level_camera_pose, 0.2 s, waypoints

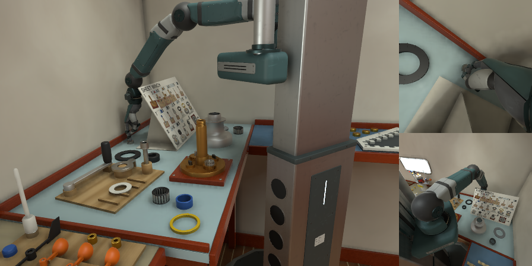R -282 356 1169, 48 84 -24, -76 54 37, 0, tips 33 78 95, 29 110 122, 5 40 64. Base. Camera 408, -1 30 95, 100 4 0
R429589542548584476424554537000t500500500i500500500m500500500 B500500500

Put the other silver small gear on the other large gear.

R429589538549584477424555535000
